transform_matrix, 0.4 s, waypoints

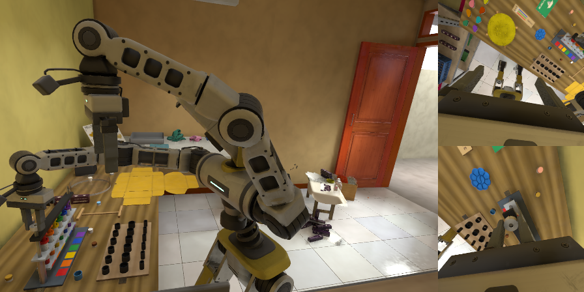R 596 -276 214, 0 -1 -100, 82 -58 0, 27. L 441 78 531, 0 0 -100, 0 -100 0, 110. Base. Camera 517 573 693, -55 -79 -27, -83 56 7
right matrix: 0.576 0.817 0.001 0.596 0.817 -0.576 -0.006 -0.276 -0.005 0.004 -1.000 0.214; gripper: 0.027
left matrix: 1.000 0.002 0.001 0.441 0.002 -1.000 -0.001 0.078 0.001 0.001 -1.000 0.531; gripper: 0.110
base: 0.000 0.000 0.000

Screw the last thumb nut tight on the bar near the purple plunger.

right matrix: 0.998 0.067 -0.002 0.594 0.067 -0.998 -0.003 -0.276 -0.002 0.003 -1.000 0.214; gripper: 0.021
left matrix: 1.000 0.002 0.001 0.440 0.002 -1.000 0.000 0.078 0.001 0.000 -1.000 0.531
